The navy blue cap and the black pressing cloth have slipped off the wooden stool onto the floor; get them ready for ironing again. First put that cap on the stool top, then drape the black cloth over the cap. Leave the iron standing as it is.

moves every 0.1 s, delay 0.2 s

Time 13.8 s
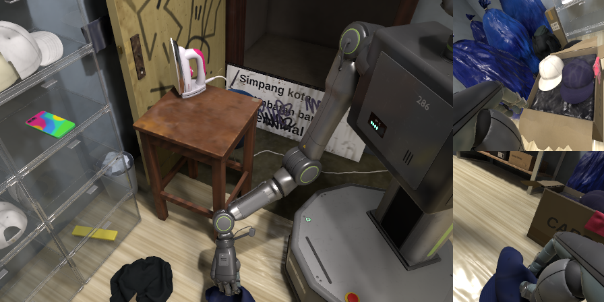C544 R512800389526596490480495402000t519554644i520570650m504564649r485559645l467562630e565715456 L531711272500600500596500529114t518513647i525376648m505375649r485375645l467377622e635688274

hold
hold
hold
hold
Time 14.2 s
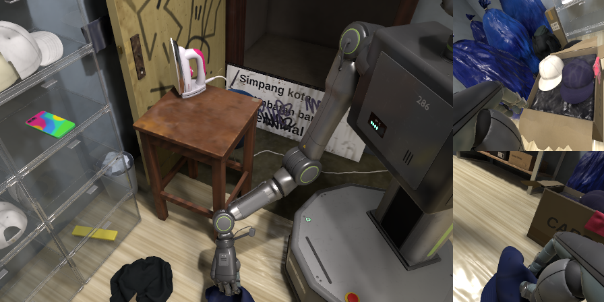C544 R512800389526596490480495402000t520554644i521570650m504564649r485559645l467562630e565715456 L531711272500600500596500529114t518513647i525376648m505375649r485375645l467377622e635688274

hold
hold
hold
hold
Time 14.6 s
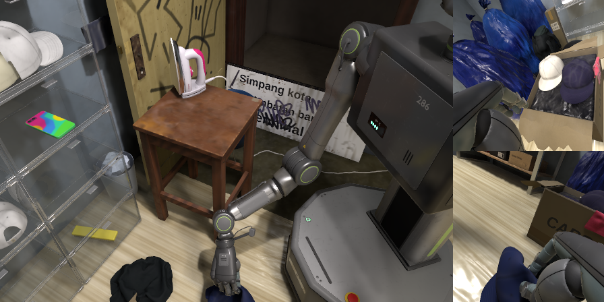C544 R512800389526596490480495402000t520554644i521570650m504564649r485559645l467562630e565715456 L531711272500600500596500529114t518513647i525376648m505375649r485375645l467377622e635688274

hold
R496489499503498499500
R492478497507496497500
R485461494511494495500
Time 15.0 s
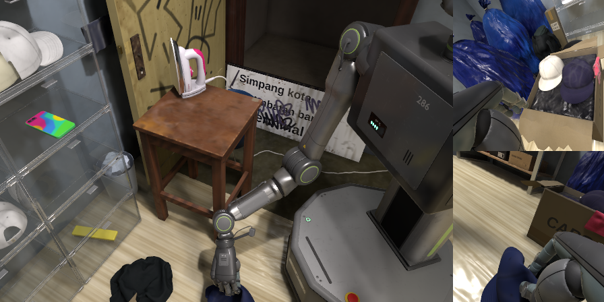C544 R512800389526596490480495402000t520554644i521570650m504564649r485559645l467562630e565715456 L531711272500600500596500529114t518513647i525376648m505375649r485375645l467377622e635688274

R481450493514492493500
R475441492515492493500
R472438491515492493500
R470436490514493494500
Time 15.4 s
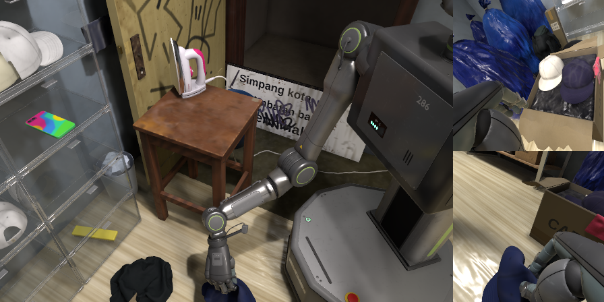C544 R507788388532595503487507401000t520554644i521570650m504564649r485559645l467561630e561712452 L531711272500600500596500529114t518513647i525376648m505375649r485375645l467377622e635688274

R468436489513493495500
R467436490511494496500
R466437491509495497500
R465437493506497498500
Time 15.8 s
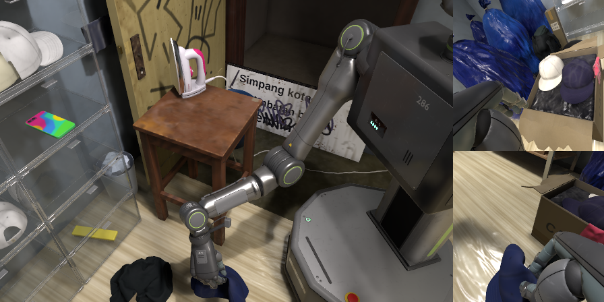C544 R498768385536591520496523403000t520554644i521570650m504564649r485559645l467561630e548704445 L531711273500600500596500529114t518513647i525376648m505375649r485375645l467377622e635688274

R465437494504497499500
R465438496
R465438497
R465437499499500500500
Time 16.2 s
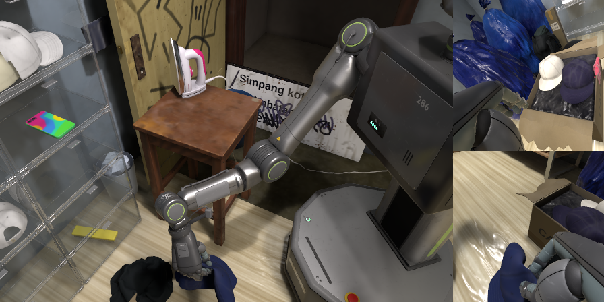C544 R486748383537589528500530405000t520554644i521570650m504564649r485559645l467561630e534692440 L531711272500600500596500529114t518513647i525376648m505375649r485375645l467377622e635688274

R465437502498501500500
R467437506496502501500
R468437509495502501500
R470436513493503502500
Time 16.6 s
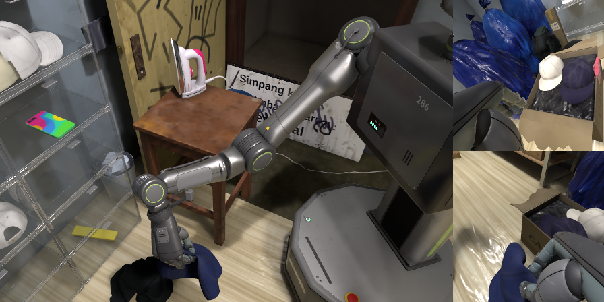C544 R475728383537589527500529404000t520554644i521570650m504564649r485559645l467561630e522681439 L531711272500600500596500529114t518513647i525376648m505375649r485375645l467377622e635688273

R472436517492503502500
R475436523492504503500
R479437527491505504500
R482438532491505504500
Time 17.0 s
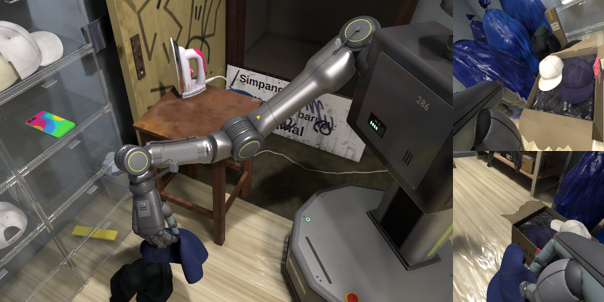C544 R465708386535592519496522402000t520554644i521570650m504564649r485559645l467561630e513672444 L531711273500600500596500529114t518513647i525376648m505375649r485375645l467377622e636688273

R486440537491506505500
R490442541491506505500
R495444545491507505500
R499447549492507505500
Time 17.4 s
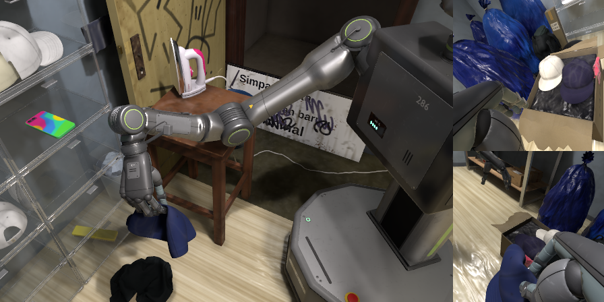C544 R458688396531595507489511401000t520554644i521570650m504564649r485559645l467561630e507669455 L531711273500600500596500529114t518513647i525376648m505375649r485375645l467377622e636688273

R503450553492507505500
R506453555493507505500
R510456557494507504500
R513460559495506504500
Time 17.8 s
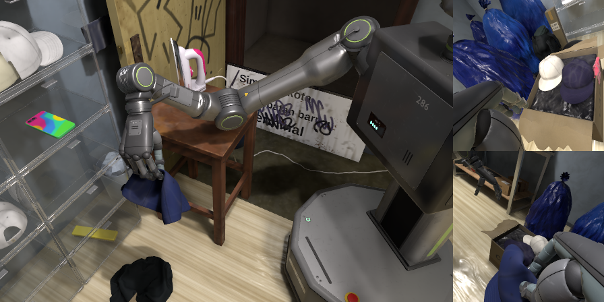C544 R457670411524597496481501402000t520554644i521570650m504564649r485559645l467561630e503668472 L531711273500600500596500529114t518513647i525376648m505375649r485375645l467377622e636688273

R516463560496506504500
R518466561496506504500
R520469562497506504500
R523473563497506504500
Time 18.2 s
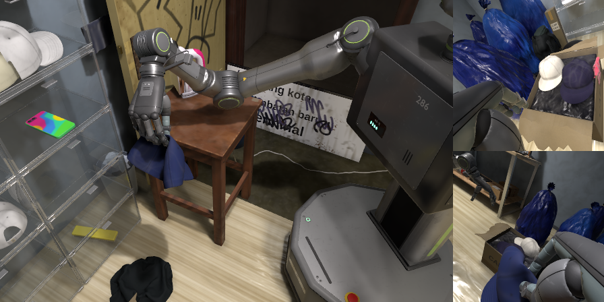C544 R461657430518598489474494404000t520554644i521570650m504564649r485559645l467561630e503665494 L531711273500600500596500529114t518513647i525376648m505375649r485375645l467377622e636688273

R525476564498506503500
R526480564499506503500
R527484564500506502500
R528489563501505502500
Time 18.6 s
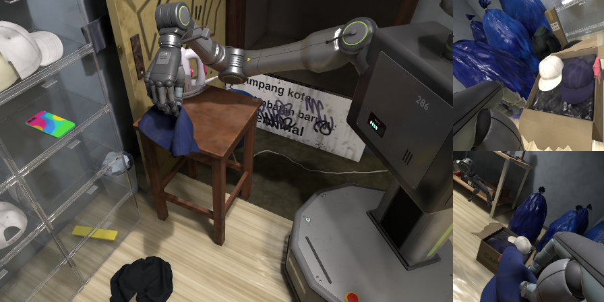C544 R467648450512598485468489406000t520554644i521570650m504564649r485559645l467561630e508658521 L531710273500600500596500529114t518513647i525376648m505375649r485375645l467377622e636688273

R528493561501504502500
R528498557501504502500
R527502553501504501500
R525507549502503501500
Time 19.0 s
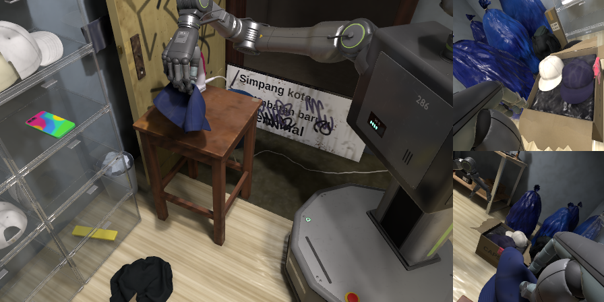C544 R476645470507599485463489408000t520554644i521570650m504563649r485559645l467561630e522646550 L531710273500600500596500529114t518513647i525376648m505375649r485375645l467377622e636688273

R522512543502502500500
R520517538502502500500
R519522534502502500500
R517534531503502500500
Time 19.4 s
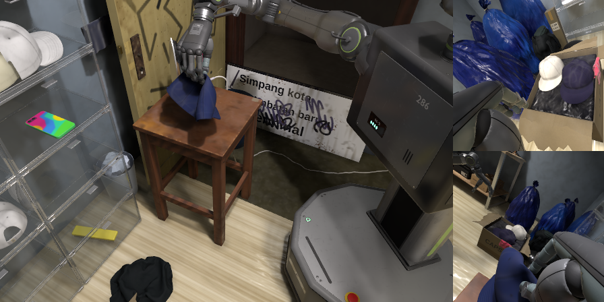C544 R483648486506599486460490409000t520554644i521570650m504563649r485559645l467561630e543628571 L531710273500600500596500529114t518513647i525376648m505375649r485375645l467377622e636688273

R514545527503502500500
R508553518
R502553508502501500500
R497547498
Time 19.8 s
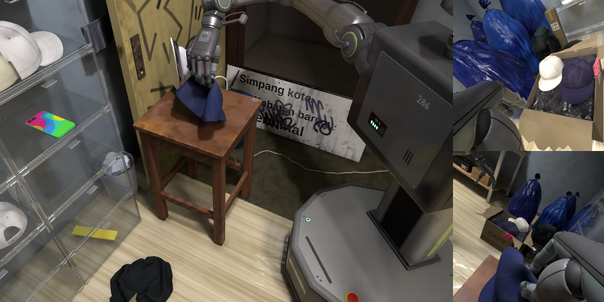C544 R488660496505599489458492410000t520554644i521570650m504563649r485559645l467561630e558613579 L531710273500600500596500529114t518513647i525376648m505375649r485375645l467377622e635688274

R494541492
R492532489
R492524489t502525488i503475490m501492496r500501500l500501500
R495514492t499503500i503494499m500510502r498518504l496516503
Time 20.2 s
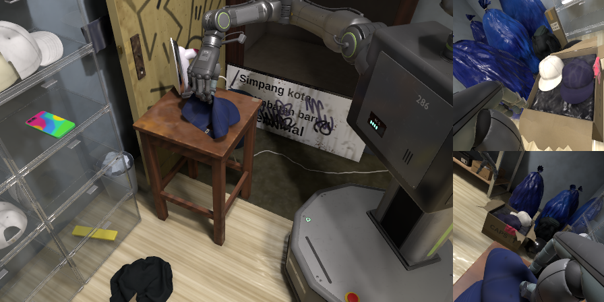C544 R487675496506599490457493410000t520554644i521570650m504563649r485559645l467561630e558630578 L531710273500600500596500529114t518513647i525376648m505375649r485375645l467377622e635688274

Rt497465507i502531503m500536504r498546504l495541501
Rt495438503i499543500m500558500r500558499l499553493
Rt498436499i499553495r502542497l503541490
Rt499447490i500531494r502519496l504520492
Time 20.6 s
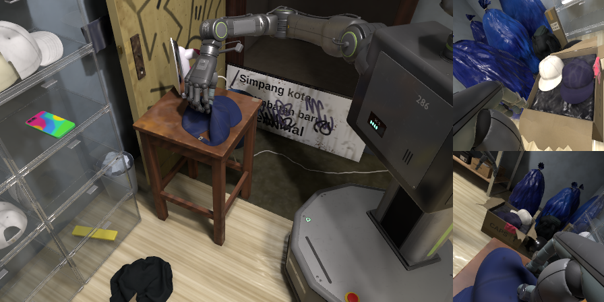C544 R485680494506599490457494410030t520538650i525585654m504586653r483591650l462591634e556643574 L531710273500600500596500529114t518513647i525376648m505375649r485375645l467377622e635688274

Rt500467488i499513496m500508498r501509497l502511495
Rt499480491i500501500r500505498
Rt499492496m500502500
Rt500501500
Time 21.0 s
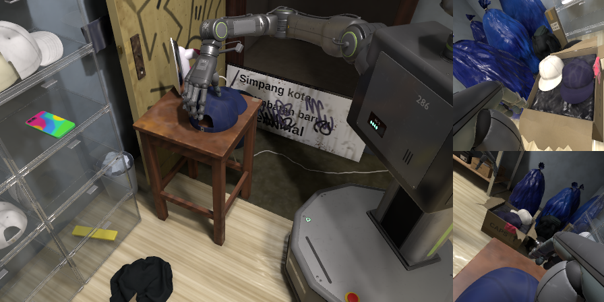C544 R485680494505599491457494410114t519473641i525625648m504623649r485623645l466621623e556643574 L531710273500600500596500529114t518513647i525376648m505375649r485375645l467377622e635688274

Rt500507503
Rt500510505
Rt502511505
Rt502510504
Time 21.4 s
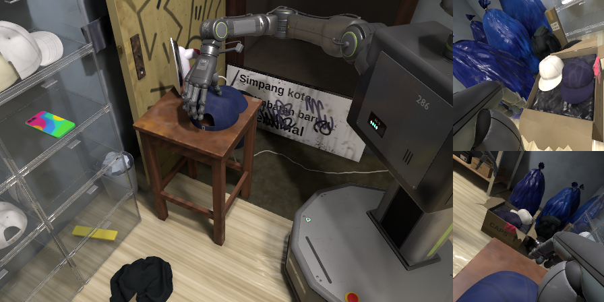C544 R485680494505599491457494410114t518473641i525625648m504625649r485625645l467622623e556643574 L531710273500600500596500529114t518513647i525376648m505375649r485375645l467377622e635688274

R500498500t500510503
R500497500t498508502
Rt498507502
R501497500t498505501
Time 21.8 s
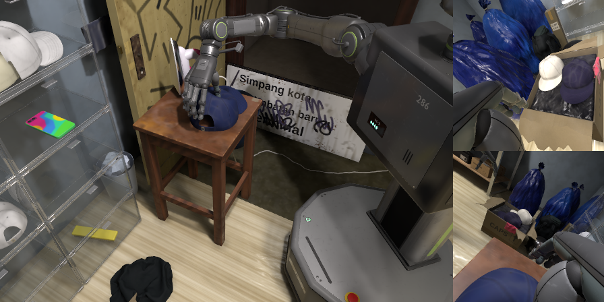C544 R485680494505599491457494410114t519484646i525625648m504625649r485625645l467622623e556643574 L531710273500600500596500529114t518513647i525376648m505375649r485375645l467377622e635688274

Rt499505501
hold
Rt500503501
hold
